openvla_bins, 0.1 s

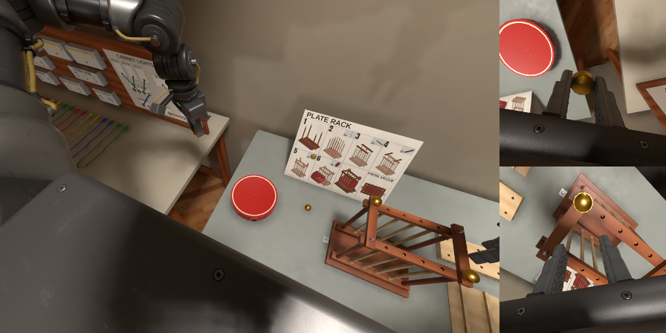R 491 178 419, 0 56 83, -88 39 -27, 40. L -163 -113 614, 0 56 83, -63 -64 43, 26. Base. Head 25 56. Camera 1579, 0 -55 -83

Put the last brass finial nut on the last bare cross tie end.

128 128 128 128 128 128 92 128 128 128 128 128 128 0 128 128 128 128 128
